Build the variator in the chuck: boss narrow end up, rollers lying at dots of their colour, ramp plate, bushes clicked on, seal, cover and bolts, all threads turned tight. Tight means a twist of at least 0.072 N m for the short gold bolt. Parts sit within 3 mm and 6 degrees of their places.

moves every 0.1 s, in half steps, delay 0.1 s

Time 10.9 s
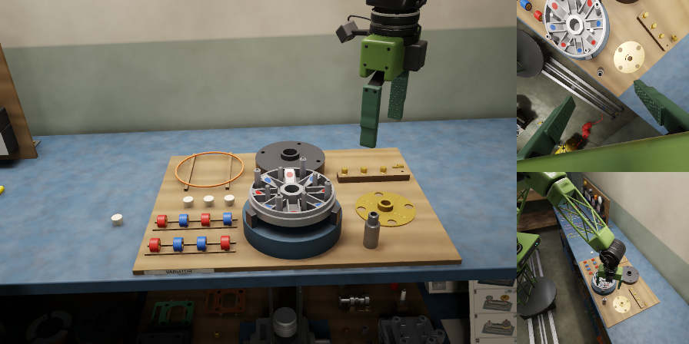C531 R544577410500600500556500583104e471446350

hold
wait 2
R500508500e500508500
R500520500e500520500
R500536500e500534500
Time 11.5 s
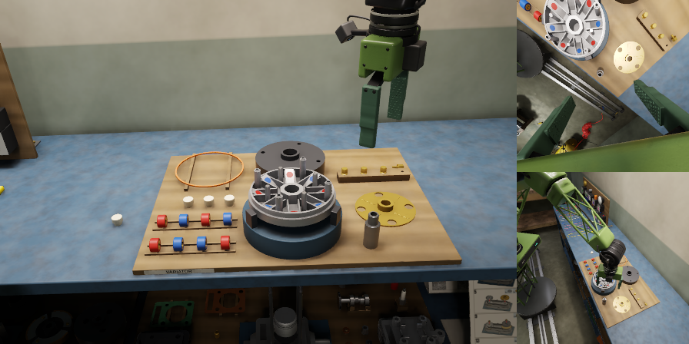C531 R544578409500600500556500583104e471446350

R500546500e502542501
R500552500e503546502
R500548500e502544501
R500542500e500542500
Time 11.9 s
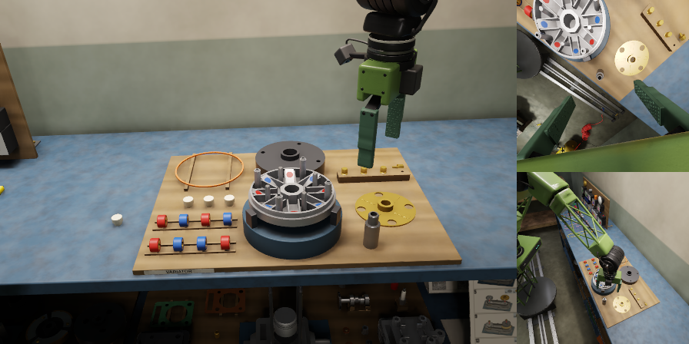C531 R544587410500600500556500583104e472455351

R500538500e498540499
R500542500e500542500
R500542500e500542500
R500540500e500542500
